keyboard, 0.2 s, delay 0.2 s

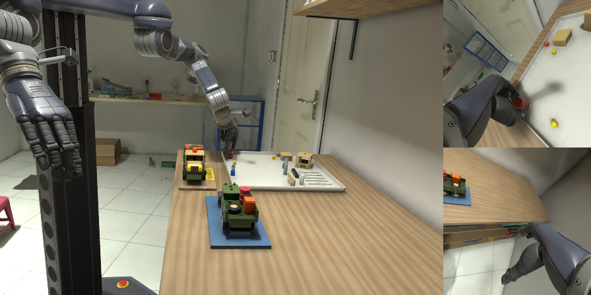R -269 185 519, 0 100 0, 80 0 -60, 96, tips 15 -12 123, 21 106 124, 4 106 125, -13 107 122, -28 104 102. L 55 348 1236, 0 100 0, -40 0 -91, 18, tips 15 -24 124, 15 -71 125, 6 -43 74, -10 -41 66, -21 -39 59. Base. Camera 387, 2 27 96, 100 -6 0

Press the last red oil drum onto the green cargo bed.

L> x5 thumb 0 -2 0 index 0 2 0
